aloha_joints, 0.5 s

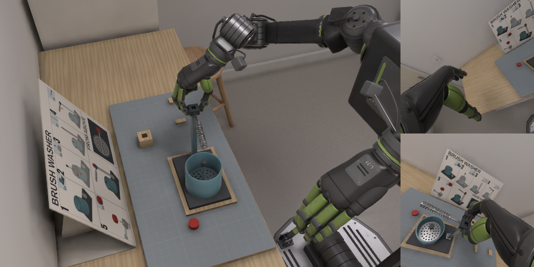R joints 51 50 -30 120 49 -99 57, 490 -251 252, 6 14 -99, 98 -21 3, 21, tips 15 29 123, 24 65 125, 7 66 125, -10 43 56, -22 42 51. L joints 114 54 -75 119 86 -98 64, 422 198 401, 0 0 -100, -100 0 0, 96, tips 15 12 123, 21 -106 124, 4 -106 125, -13 -107 122, -28 -104 102. Torso joints 454. Camera 768 461 1010, -26 -61 -75, -93 38 0
[1.990, 0.944, -1.306, 2.082, 1.495, -1.707, 1.115, 1.00, 0.015, 0.012, 0.123, 0.021, -0.106, 0.124, 0.004, -0.106, 0.125, -0.013, -0.107, 0.122, -0.028, -0.104, 0.102, 0.894, 0.875, -0.523, 2.102, 0.852, -1.726, 0.990, 0.22, 0.015, 0.029, 0.123, 0.024, 0.065, 0.125, 0.007, 0.066, 0.125, -0.010, 0.043, 0.056, -0.022, 0.042, 0.051, 0.454]

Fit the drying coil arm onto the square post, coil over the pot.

[1.990, 0.944, -1.306, 2.081, 1.495, -1.706, 1.115, 1.00, 0.015, 0.012, 0.123, 0.021, -0.106, 0.124, 0.004, -0.106, 0.125, -0.013, -0.107, 0.122, -0.028, -0.104, 0.102, 0.875, 0.893, -0.506, 2.089, 0.902, -1.671, 0.907, 0.06, 0.016, 0.046, 0.118, 0.023, 0.057, 0.123, 0.006, 0.058, 0.122, -0.010, 0.043, 0.056, -0.021, 0.041, 0.052, 0.454]
